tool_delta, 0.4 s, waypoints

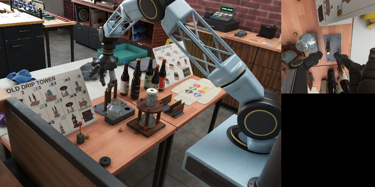R -129 594 1214, 0 100 0, -65 0 76, 35, tips 0 -30 176, 30 125 157, 0 28 178, -30 121 161. Base. Camera 772, 5 46 89, 99 -10 0

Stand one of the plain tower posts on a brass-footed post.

R500501548499501500491t500505500i500500500m500495500r500504496 B500500500
